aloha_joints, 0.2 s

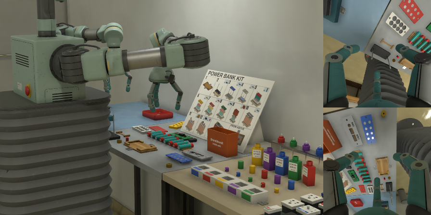R joints 98 38 -88 124 -118 112 89, 397 -141 190, 0 0 -100, -77 64 0, 88, tips 0 -56 146, 43 25 147, -43 25 147. L joints 102 58 -94 121 -119 114 -4, 412 282 193, 0 1 -100, 87 -49 0, 93, tips 0 56 147, 46 -27 147, -46 -27 147. Torso joints 346. Base. Camera -588 -1786 577, 50 84 -20, 86 -51 -1
[1.784, 1.018, -1.633, 2.111, -2.074, 1.984, -0.067, 0.65, 0.000, 0.056, 0.147, 0.046, -0.027, 0.147, -0.046, -0.027, 0.147, 1.710, 0.661, -1.541, 2.157, -2.055, 1.954, 1.552, 0.62, 0.000, -0.056, 0.146, 0.043, 0.025, 0.147, -0.043, 0.025, 0.147, 0.346, 0.000, 0.000, 0.000]

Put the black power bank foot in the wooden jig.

[1.581, 1.012, -1.586, 2.266, -2.186, 1.896, 0.488, 0.53, 0.000, 0.048, 0.146, 0.030, -0.017, 0.144, -0.030, -0.017, 0.144, 1.633, 0.756, -1.663, 2.178, -2.141, 1.818, 1.228, 0.55, 0.000, -0.047, 0.146, 0.041, 0.023, 0.147, -0.041, 0.023, 0.147, 0.346, 0.000, 0.000, 0.000]
